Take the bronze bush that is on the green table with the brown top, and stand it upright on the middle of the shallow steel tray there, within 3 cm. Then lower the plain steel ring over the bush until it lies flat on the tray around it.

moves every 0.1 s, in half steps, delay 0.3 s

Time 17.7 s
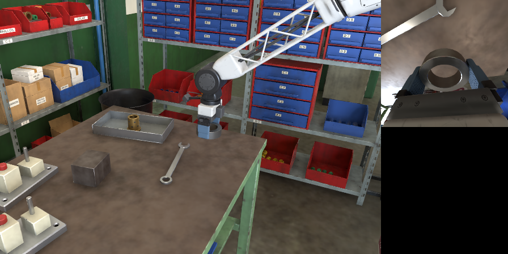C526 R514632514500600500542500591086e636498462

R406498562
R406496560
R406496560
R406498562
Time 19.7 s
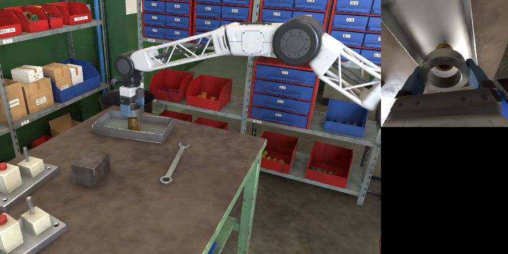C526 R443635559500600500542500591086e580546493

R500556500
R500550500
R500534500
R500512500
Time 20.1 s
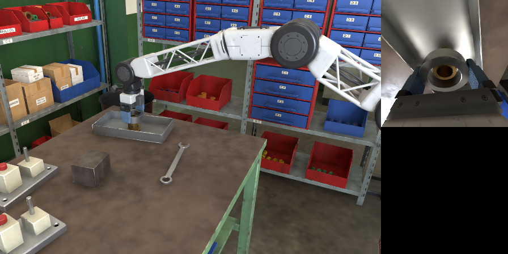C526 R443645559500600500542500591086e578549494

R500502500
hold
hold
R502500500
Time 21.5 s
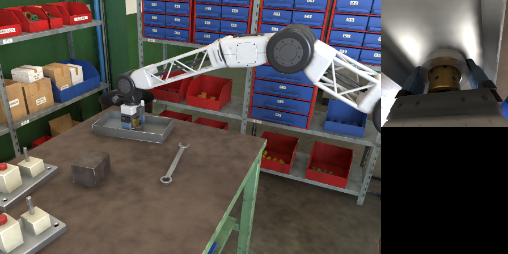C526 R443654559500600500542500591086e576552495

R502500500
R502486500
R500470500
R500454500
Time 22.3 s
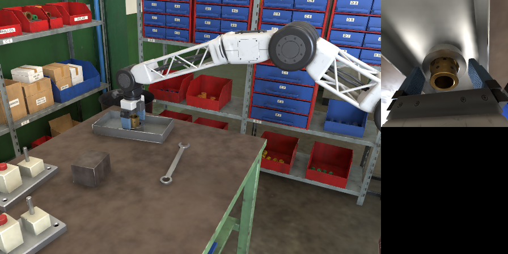C526 R443645559500600500542500591094e578549494

R500434500
R500452500
R500468500
R500486500
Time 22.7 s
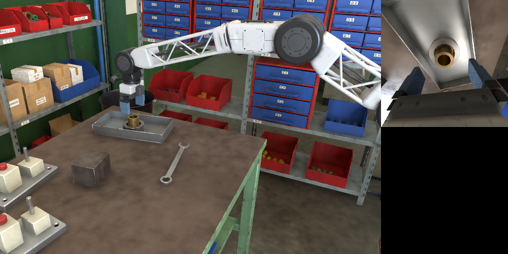C526 R443629559500600500542500591094e581544493

hold
hold
R500500500
hold
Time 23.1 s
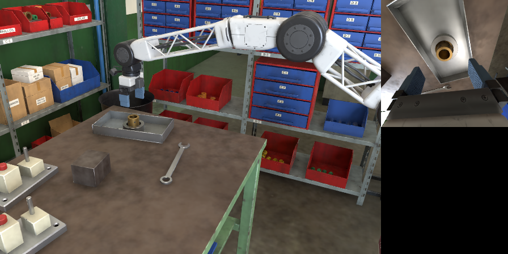C526 R443624559500600500542500591094e581543492

hold
hold
hold
hold
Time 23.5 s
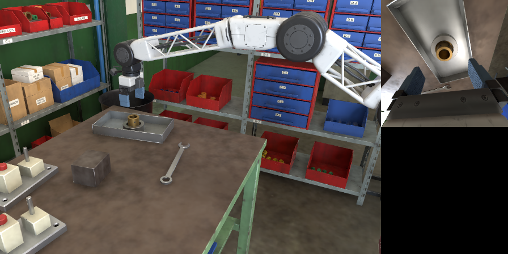C526 R443624559500600500542500591094e581543492

hold
hold
hold
hold
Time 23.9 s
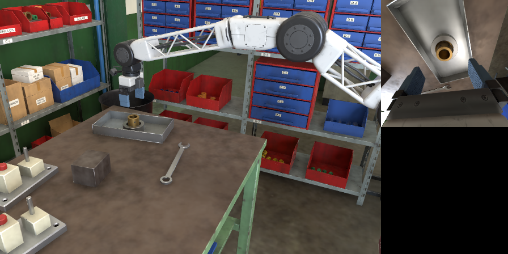C526 R443624559500600500542500591094e581543492

done
